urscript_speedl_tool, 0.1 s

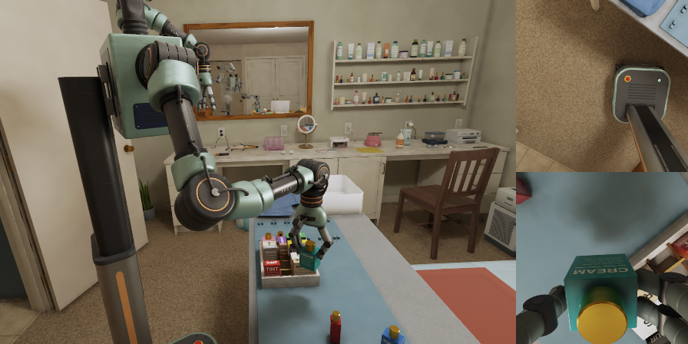R 136 461 692, 1 100 -1, -80 1 60, 44, tips 0 -31 145, 12 30 147, -12 30 147. L -237 91 1306, 0 100 0, 53 0 -85, 126, tips 0 75 145, 12 -74 147, -12 -74 147. Base. Camera 633, -1 30 95, 100 3 0

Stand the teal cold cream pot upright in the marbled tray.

speedl(in_tool([-0.034, 0.157, -0.022, 0.00, 0.01, -0.67]), a=5) # right
rq_move(197) # right
set_thumb([0.000, 0.000, 0.000]) # right
set_index([0.000, 0.000, 0.000]) # right
set_middle([0.000, 0.000, 0.000]) # right
speedl(in_tool([0.000, 0.000, 0.000, 0.00, 0.00, 0.00]), a=5) # left
rq_move(0) # left
set_thumb([0.000, 0.000, 0.000]) # left
set_index([0.000, 0.000, 0.000]) # left
set_middle([0.000, 0.000, 0.000]) # left
set_base([0.000, 0.000, 0.00])
